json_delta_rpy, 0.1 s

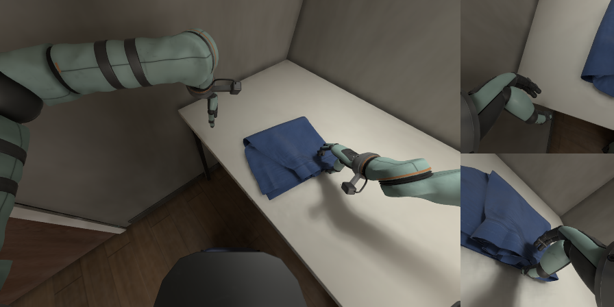R 457 -307 795, 17 3 -98, 97 17 18, 46, tips 13 10 105, 18 68 105, 4 68 105. L 549 50 898, -26 0 -97, -97 0 26, 42, tips 13 -12 104, 18 -66 105, 3 -67 105. Base. Head 0 42. Camera 214 -1 1231, 54 0 -84, 0 -100 0

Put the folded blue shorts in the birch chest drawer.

{"right": {"position": {"x": -1.0, "y": -0.3, "z": 0.1}, "grip": 0.56}}
